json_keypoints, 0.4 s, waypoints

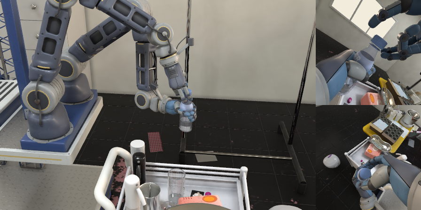R 685 -72 368, 34 46 -82, 18 -89 -43, 53, tips 12 7 104, 20 72 105, 5 72 105, -8 33 55. L 702 -106 294, 39 -92 -1, -92 -39 -3, 0, tips 15 -33 99, 17 -42 100, 4 -35 101, -9 -42 99. Camera 714 -1183 913, -10 87 -48, 99 12 0
{"right": {"points": [644.0, -127.3, 466.8, 678.2, -39.7, 383.9, 691.0, -104.1, 353.0], "thumb": [11.9, 6.7, 104.1], "index": [20.0, 71.9, 105.2], "middle": [5.0, 71.8, 104.9], "ring": [-8.3, 33.5, 55.2]}, "left": {"points": [655.4, 4.4, 295.6, 693.0, -110.0, 294.0, 711.4, -102.2, 294.7], "thumb": [15.1, -32.9, 99.5], "index": [17.0, -42.1, 99.6], "middle": [4.0, -34.9, 101.4], "ring": [-9.3, -42.1, 99.0]}}

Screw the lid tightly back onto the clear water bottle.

{"right": {"points": [642.5, -140.6, 458.7, 668.6, -44.7, 382.3, 701.1, -103.0, 354.5], "thumb": [10.4, 6.5, 104.2], "index": [20.1, 72.5, 105.0], "middle": [5.1, 72.6, 104.8], "ring": [-8.3, 33.7, 55.1]}, "left": {"points": [656.0, 5.2, 295.2, 693.3, -109.3, 294.5, 711.8, -101.6, 295.1], "thumb": [20.6, -70.8, 73.4], "index": [16.9, -27.3, 92.1], "middle": [5.0, -25.4, 95.6], "ring": [-9.2, -41.2, 98.7]}}
